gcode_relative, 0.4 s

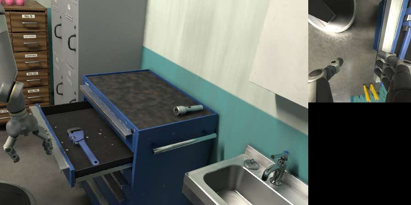R -95 -432 865, 13 -13 -98, 69 -70 18, 96, tips 0 -61 176, 30 59 178, 0 59 178, -30 59 178. Camera -962 -1060 1603, 89 16 -42, 22 -97 11

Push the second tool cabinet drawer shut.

G91 G1 X1.9 Y-12.3 Z-36.9 A-0.8 B-1.2 C-0.2 S95.8
